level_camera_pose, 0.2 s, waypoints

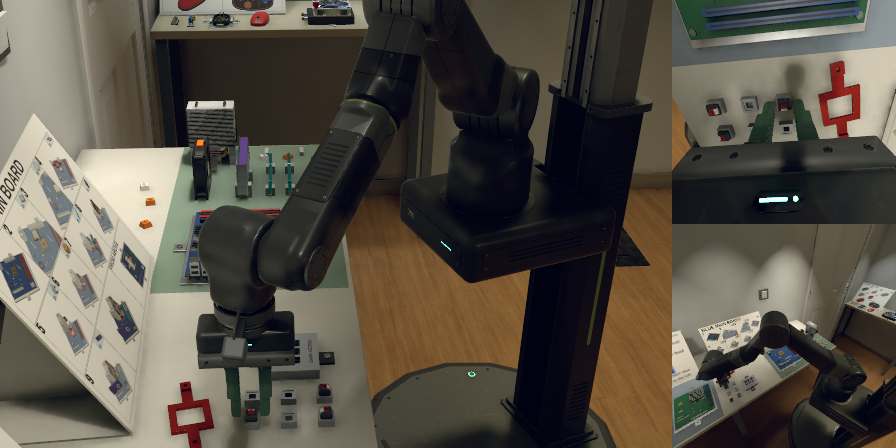R -102 673 799, 0 100 0, -100 0 -6, 24. Base. Camera 705, 0 47 88, 100 0 0
R475668450500600500400500494024 B500500500

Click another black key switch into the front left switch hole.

R475668450500600500400500494004
